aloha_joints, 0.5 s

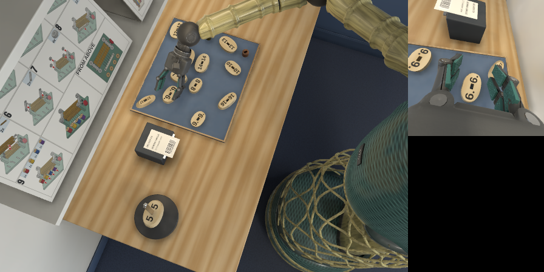R joints 62 46 104 85 107 50 -56, 848 -152 84, 16 69 -70, 98 -22 1, 65. Torso joints 712. Base. Camera 527 401 1369, 10 -31 -95, -95 -30 0
[1.081, 0.807, 1.820, 1.483, 1.875, 0.870, -0.969, 0.58, 0.712, 0.000, 0.000, 0.000]

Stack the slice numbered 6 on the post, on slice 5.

[1.077, 0.809, 1.821, 1.469, 1.881, 0.872, -0.986, 0.58, 0.712, 0.000, 0.000, 0.000]
